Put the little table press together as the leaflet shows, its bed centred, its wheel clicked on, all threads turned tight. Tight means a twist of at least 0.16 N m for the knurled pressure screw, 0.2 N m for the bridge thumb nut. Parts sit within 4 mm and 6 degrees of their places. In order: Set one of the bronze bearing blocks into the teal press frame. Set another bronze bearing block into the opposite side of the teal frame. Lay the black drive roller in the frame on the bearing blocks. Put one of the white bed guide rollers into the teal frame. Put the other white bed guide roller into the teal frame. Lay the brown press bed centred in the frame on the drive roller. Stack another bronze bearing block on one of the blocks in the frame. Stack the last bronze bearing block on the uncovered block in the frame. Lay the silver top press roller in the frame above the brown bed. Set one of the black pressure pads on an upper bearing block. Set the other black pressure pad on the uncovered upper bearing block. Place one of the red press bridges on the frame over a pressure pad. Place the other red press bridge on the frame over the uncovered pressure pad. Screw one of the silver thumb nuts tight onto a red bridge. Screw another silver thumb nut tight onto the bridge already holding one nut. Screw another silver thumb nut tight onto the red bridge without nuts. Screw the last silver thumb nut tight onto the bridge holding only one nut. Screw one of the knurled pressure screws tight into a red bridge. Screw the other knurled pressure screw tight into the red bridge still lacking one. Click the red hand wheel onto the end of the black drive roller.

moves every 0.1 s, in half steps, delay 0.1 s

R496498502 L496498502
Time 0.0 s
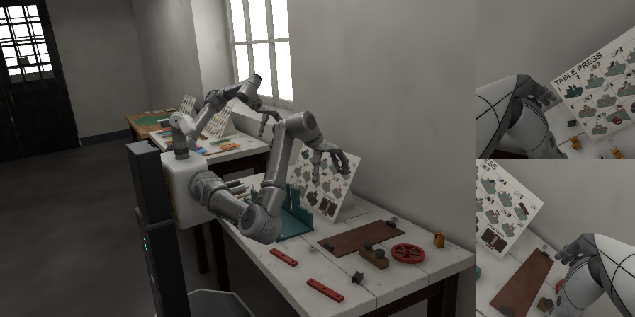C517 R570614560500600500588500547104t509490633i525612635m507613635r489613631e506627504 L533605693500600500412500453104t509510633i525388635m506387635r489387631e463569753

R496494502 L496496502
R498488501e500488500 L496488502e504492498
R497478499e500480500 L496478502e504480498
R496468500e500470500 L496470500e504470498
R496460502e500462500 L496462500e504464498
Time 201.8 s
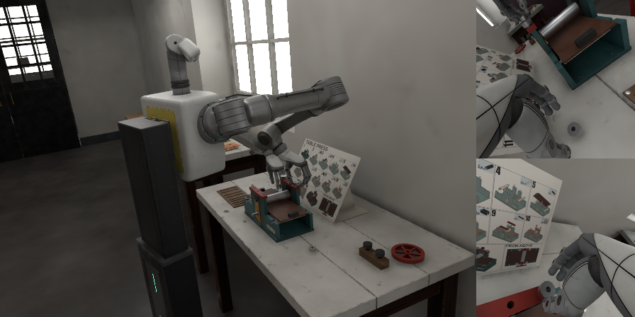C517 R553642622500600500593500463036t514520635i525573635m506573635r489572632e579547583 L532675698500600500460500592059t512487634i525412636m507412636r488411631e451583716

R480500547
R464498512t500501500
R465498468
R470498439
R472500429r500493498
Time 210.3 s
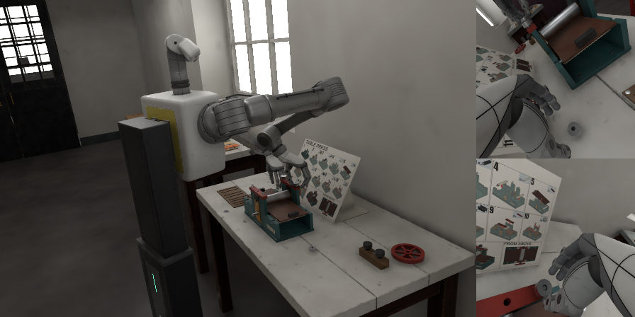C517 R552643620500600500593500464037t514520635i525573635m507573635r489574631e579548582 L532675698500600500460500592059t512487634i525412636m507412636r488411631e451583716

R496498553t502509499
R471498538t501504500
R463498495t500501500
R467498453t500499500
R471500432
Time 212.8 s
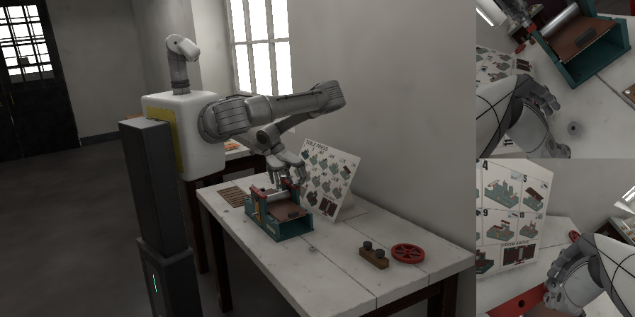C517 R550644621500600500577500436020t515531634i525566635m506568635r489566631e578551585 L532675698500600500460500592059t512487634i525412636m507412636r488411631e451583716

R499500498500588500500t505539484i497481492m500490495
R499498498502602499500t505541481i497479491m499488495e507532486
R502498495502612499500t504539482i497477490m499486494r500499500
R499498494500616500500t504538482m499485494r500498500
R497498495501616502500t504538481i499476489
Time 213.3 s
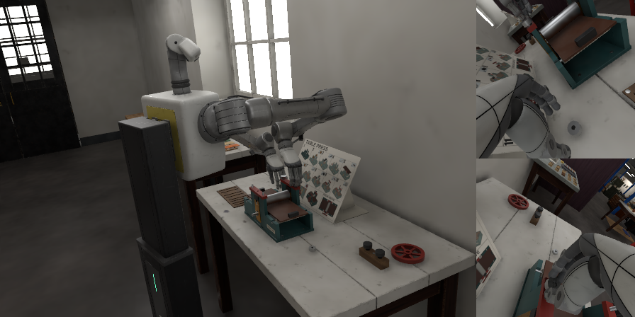C517 R550644622501600499497499400017t516534633i522567635m505568635r489564631e580559580 L532675698500600500460500592059t512487634i525412636m507412636r488411631e451583716

R497498495503616501500t504537482m500487494
R496498495503616501500t503536484i500477491m501487495
R497498497502616499500t502534485i500478491
R497498497500616500500t502534485i499479492
R498500496503616501500t501531487i498482493m499487495
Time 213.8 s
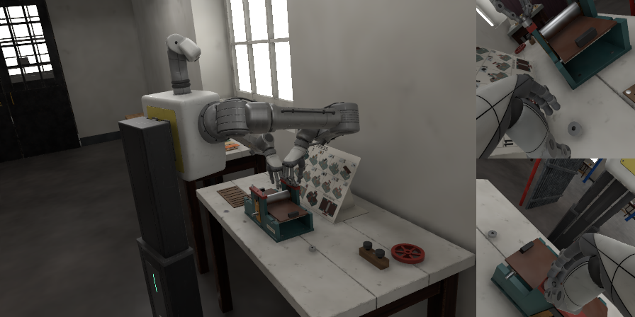C517 R550644621501600499409500458016t516534634i526565635m507569635r489563631e587568558 L532675698500600500460500592059t512487634i525412636m507412636r488411631e451583716

R498500496503614501500t501529488i497485494m499488495
R497498499503602501500t500526490i497487495m499489495
R496498500503584501500t500524491i496488495
R498498505502550499500t500522492i497492497m500487495
Rt500524491i497491497m500483494r500498500
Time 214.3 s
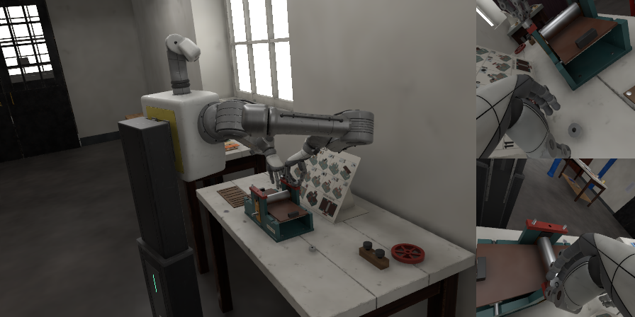C517 R549644620500600499408500538013t516536633i526561634m506571636r489563631e589568535 L532674697500600500460500592059t512487634i525412636m507412636r488411631e451583715

R501496511502502499500t500527490i497490496m500481493
Rt500527489
R500498509502504499500t500525490i498491496m499482493
R500498509502530499500t499523491i498492497m498484494
R501498511501550497500t499522492i498493498
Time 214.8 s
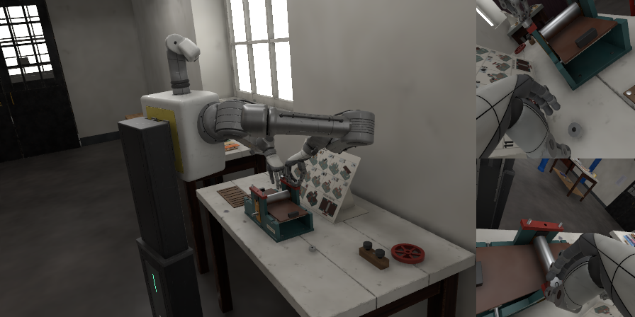C517 R549644620499600499412499548013t516536633i526560634m507571636r489561631e589568532 L532675698500600500460500592059t512487634i525412636m507412636r488411631e452583715

R501496511501538497500t499521492i498495498m499484494
Rt502520492i498494497m499488496
Rt501518494i498496498
Rt501517494i498497498
R506496513503500497500t501513496i499497499m500491498 L498502501t500498500i500502500m500502500r500502500
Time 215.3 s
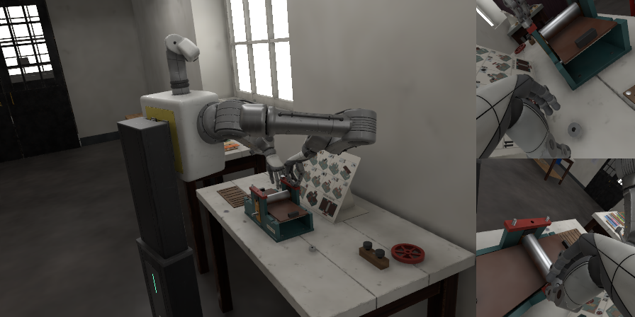C517 R548644619499600499421500561011t517538633i524559633m507571636r489561631e589566529 L532675698500600500460500592059t512487634i525412636m507412636r488411631e452583715

R506498513503504497500t500504498i500498499m500497499 L493514499t501494500i500505500m500506500r500505500
R506498513501508497500t500500499i500498500m500500499 L489528496t501491500i500508500m500509500r500509500
R505498511501508497500i500499499m500500499r500501500 L489536494498500501500t502490500i500510500m500510500r500510500
R504498509501508497500t500501500m500501500r500502500 L489536496t502489500i500511500m500511500r500511500
R503498507501506497500t500501500i499499499 L494532496t502489500i500511500m500511500r500511500
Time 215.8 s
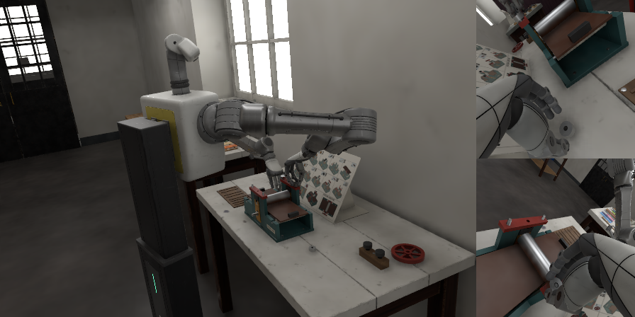C517 R549644620499600499426500567017t516534633i526562634m507573636r489562631e589565529 L530682697500600499460501592036t514475634i525423636m507424636r488423632e452588714

R503496507501504497500t500500499i499501499m500503500r500504500 L497528497t502490500i500511500m500511500r500511500
R503482505t499496500i500508500m500505499r500509500 L497516499t501496500i500506500m500505500r500505500
R502468504t499491500i500514500m499507499r500513500 Lt500500499i500501499m500501499r500505500
R500474500t498490500i499515500m499504499r500512500 L497500499t500493497i499504498m500501498r500504500
Rt499494501i499508501m499501500r500508500 Lt501484495i499507497m500503498
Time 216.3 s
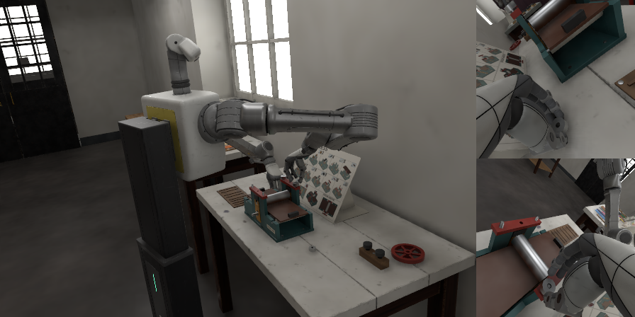C517 R550639621500600500427500569036t514525633i526576634m507580635r488575631e589562528 L530686697500600499460501592021t515469634i525431635m507432635r488434632e452591712

R497498497m500498500 Lt502480494i499510497m500505498
Lt501482495
Rt500501500 Lt501484495i499511497
Lt501484495m500506498
R498498496500498500500 L499494498t501484495i498512497
R507490486500492500500 L501478493t501484495
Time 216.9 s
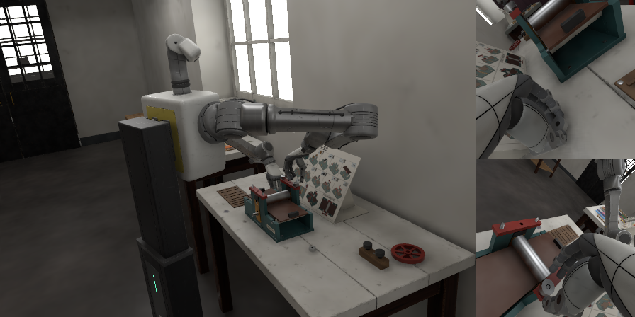C517 R550639621500600500427500568038t514524634i525578635m507578635r488578631e589562528 L530686696500600499460501592018t516466633i525431635m507432635r489436632e452591712

R520482471500484500500 L507460481500496500500t501484495
R536490446500468500500 L523448454501490502500t501484495
R552504423500454500500 L535440424501484502500t501484495
R560520410500446500500 L544434409500480500500t501484495
R564532409500442500500 L545430406499480498500t501484495m499505499
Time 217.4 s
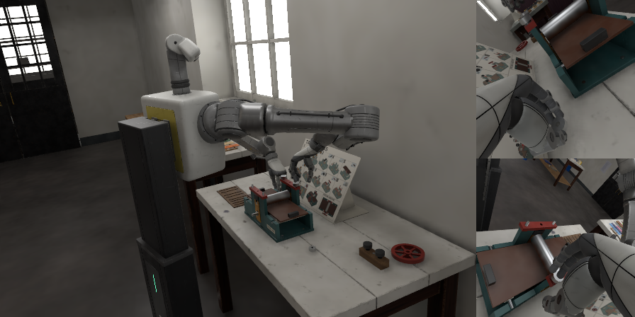C517 R561639605500600500408500540038t514524634i525578635m507578635r488578631e588563518 L537672682499600500450499587018t516466634i525432636m507432635r489436632e454580715

R561542412497440499500 L544428409499480498500t501484495i499512496
R560546415497440499500 L543426412500478500500t501484495
R558548416497442499500 L541424413498476501500t500484495m500505498
R556552412497442499500 L541422413497476499500t500484495
R554550413499442498500 L540422415499478498500t500484495
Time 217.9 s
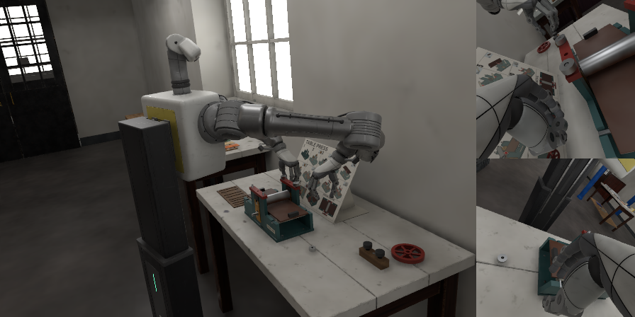C517 R576650584499600501400499492038t514524634i525578635m507578635r488578631e586566514 L549655660499600500434500576018t516466634i526432636m506433635r489436632e469560713

R553546416498444496500 L538424416500480500500t500484495
R547542425497452497500 L535432424500480500500t500484495
R539536436497458497500 L530442436498482501500t500484495
R528528452499468498500 L520458449498488501500t500484495
R518520467499478498500 L514474463500492500500t500484495
